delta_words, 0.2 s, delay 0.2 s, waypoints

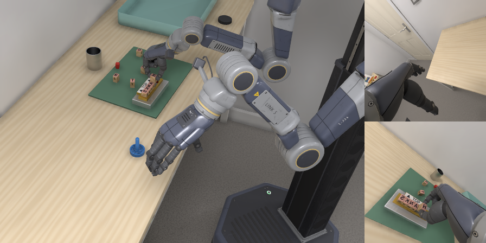R -35 906 1202, -3 100 1, -92 -3 40, 7, tips 15 32 124, 15 62 125, 6 45 62, -10 43 56, -22 42 51. L 34 713 659, 0 100 0, 90 0 44, 96, tips 15 12 123, 21 -106 124, 4 -106 125, -13 -107 122, -28 -104 102. Base. Camera 985, 5 68 73, 100 -7 0

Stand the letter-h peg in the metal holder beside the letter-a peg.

R left 1 down 9 near 2 tipaway 0 close 7t501514496i502486496m500500500r500500500l501499501 L left 1 B500500500
